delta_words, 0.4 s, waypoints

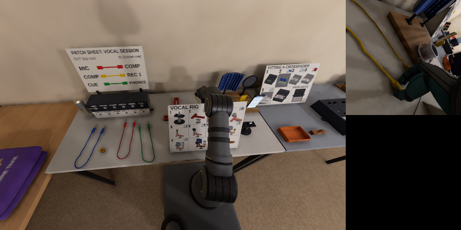R 254 685 554, -16 97 -19, 96 20 22, 22, tips 13 21 105, 18 55 104, 3 57 105. Base. Head -5 52. Camera 700, 0 79 62, 100 0 0

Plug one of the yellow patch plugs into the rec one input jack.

R left 2 down 7 near 1 tipaway 0 close 8t500505500i500498501m500494500 B500500501
